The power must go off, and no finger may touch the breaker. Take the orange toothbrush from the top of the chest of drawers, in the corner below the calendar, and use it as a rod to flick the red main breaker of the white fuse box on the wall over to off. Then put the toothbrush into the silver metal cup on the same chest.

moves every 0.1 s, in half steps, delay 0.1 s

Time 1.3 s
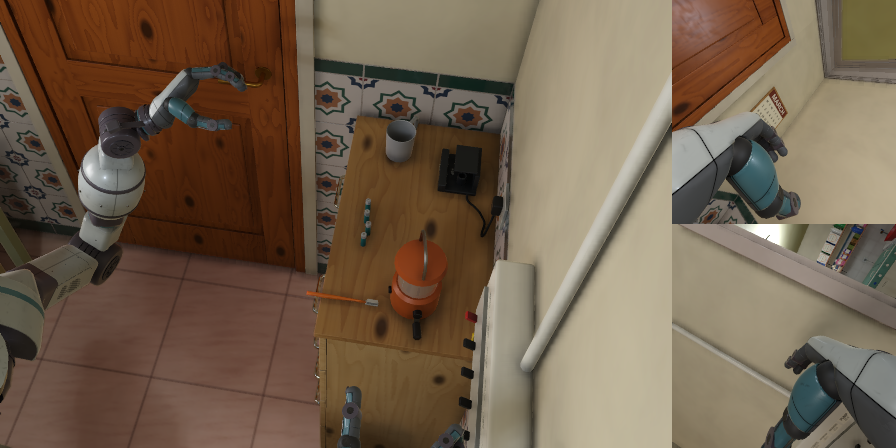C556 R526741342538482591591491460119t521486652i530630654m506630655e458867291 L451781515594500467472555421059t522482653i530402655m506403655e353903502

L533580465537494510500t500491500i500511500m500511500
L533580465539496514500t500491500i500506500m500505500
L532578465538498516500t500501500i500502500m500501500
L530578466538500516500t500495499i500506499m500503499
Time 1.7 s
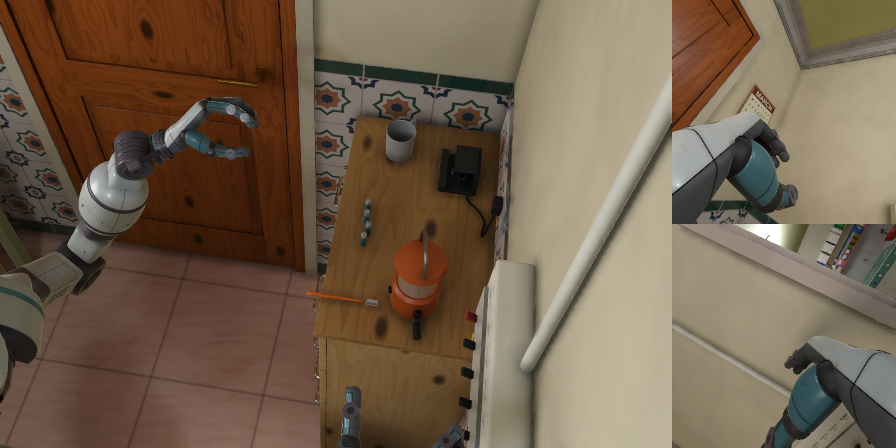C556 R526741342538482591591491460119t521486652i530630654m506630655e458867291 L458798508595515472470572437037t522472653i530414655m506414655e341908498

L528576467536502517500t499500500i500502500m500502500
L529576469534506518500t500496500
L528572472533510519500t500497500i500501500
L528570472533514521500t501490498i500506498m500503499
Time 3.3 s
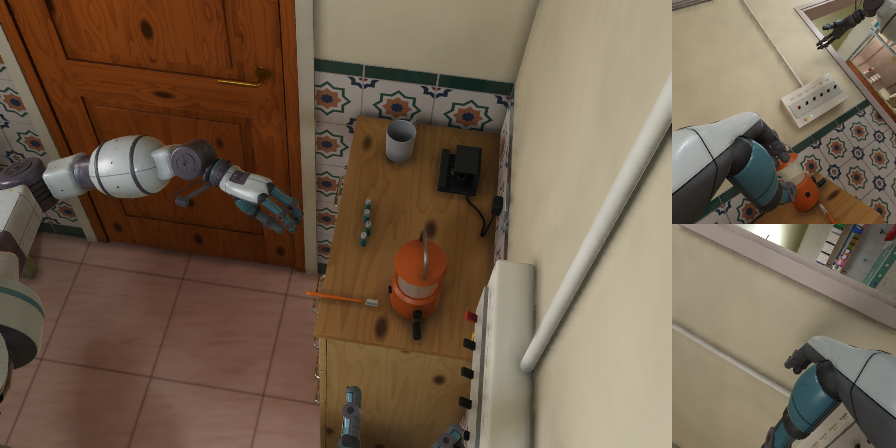C556 R526742343538482591591491460119t521486652i530630654m506630655e457867291 L475850490562571466437570533032t522468653i530416655m506416654e319866527

L517542489523532506500
L517542489522532504500
L517540489522534504500
L515540490524534503500
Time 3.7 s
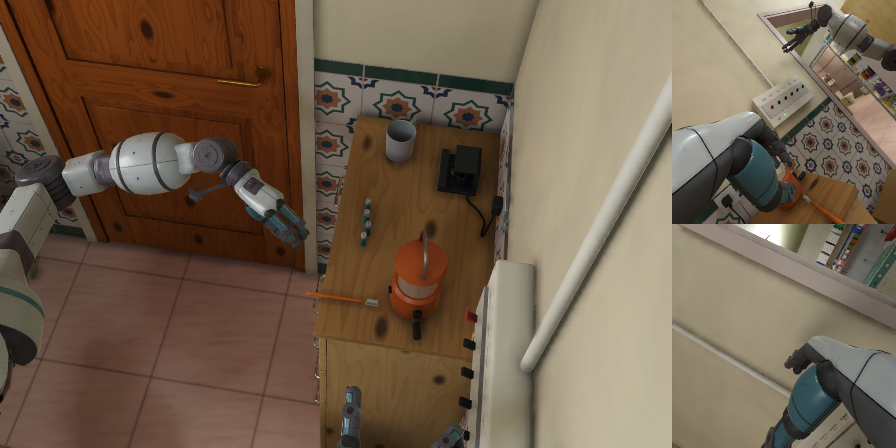C556 R526741342538482591591491460119t521486652i530630654m506630655e458867291 L478859488552578465445562557032t522468653i530416655m506416654e330865529

L515538490523532501500
L515542490522532500500
L515542490524532499500
L513540491524532499500
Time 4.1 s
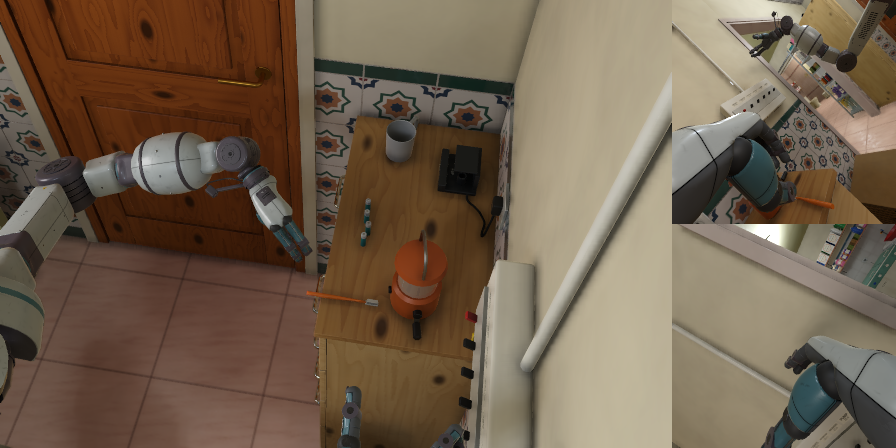C556 R526741342538482591591491460119t521486652i530630654m506630655e458867291 L481867486544584467461551577032t522468653i530416655m506416654e342865529

L513540491526532498500
L513540491526532498500
L513542491528530497500
L511544490528528497500
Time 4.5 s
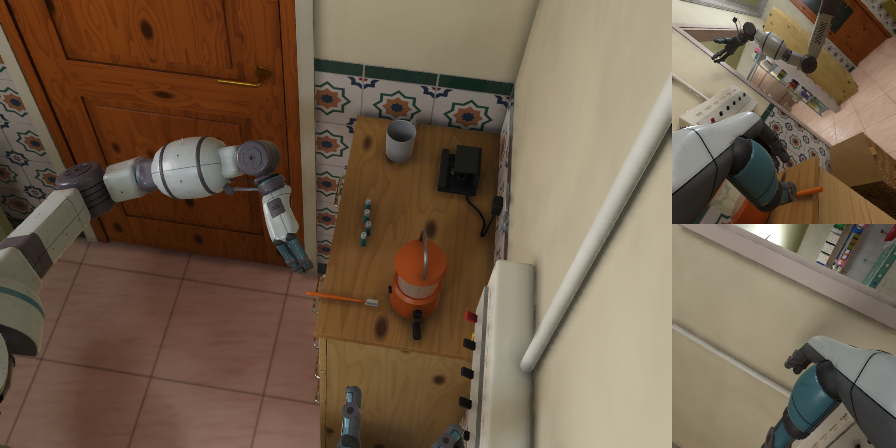C556 R526741342538482591591491460119t521486652i530630654m506630655e458867291 L483876484539588473481536591032t522468653i530416655m506416654e354867527

L511544492529526494500
L511542492529526494500
L510540493529524494500
L508538494527520495500
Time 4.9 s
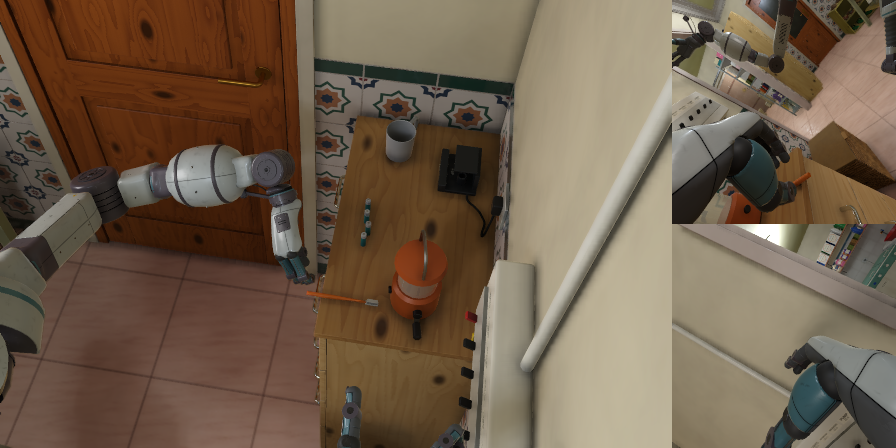C556 R526741342538482591591491460119t521486652i530630654m506630655e458867291 L485885483538591483500518598032t522468653i530416655m506416654e362868524

L506532495522516495500
L504524495518514495500
L504520495512510498500
L503516496511506499500e507494501
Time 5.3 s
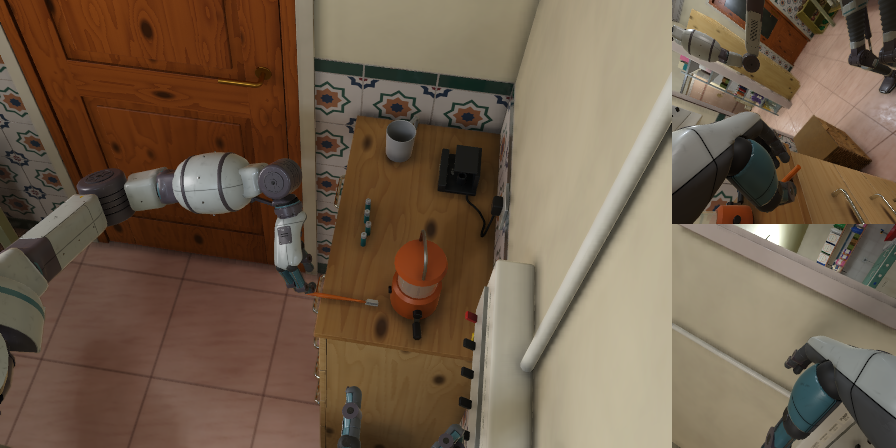C556 R526741342538482591591491460119t521486652i530630654m506630655e458867291 L486891483540591492512503599032t522468653i530416655m506416654e366869523

L502508499506504499500
hold
hold
L500502500
L503504496499500503500
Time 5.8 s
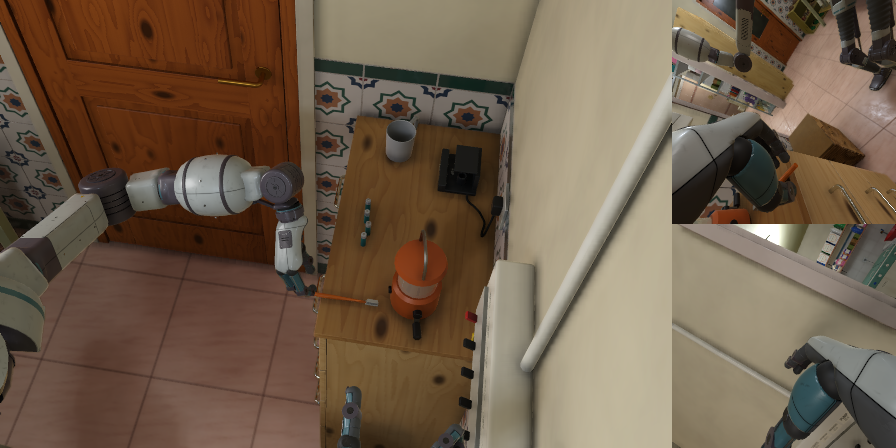C556 R526741342538482591591491460119t521486652i530630654m506630655e458867291 L487892482541591494515500599032t522468653i530416655m506416654e367868523

L503508494501498506500
L504508491502498508500
L504508491501500506500
L504508491501500506500
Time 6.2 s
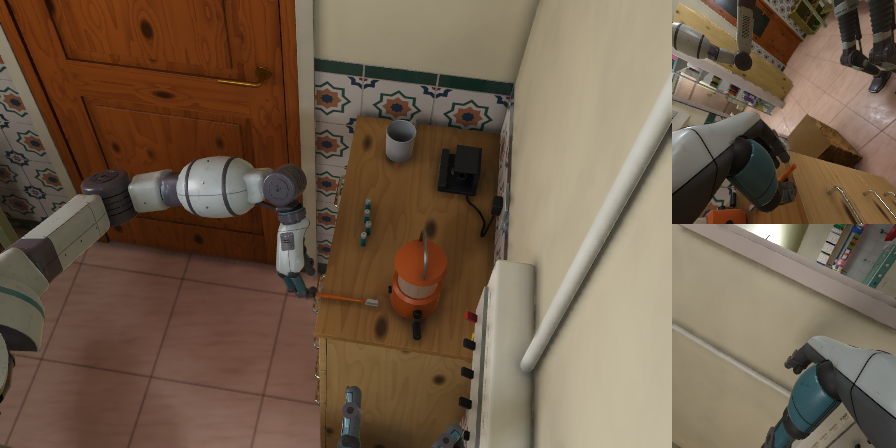C556 R526741342538482591591491460119t521486652i530630654m506630655e458867291 L487894481538593495514500599032t522468653i530416655m506416654e369869523

L503510494501500506500
L503510494501500506500
L503508494501500506500
L505508493
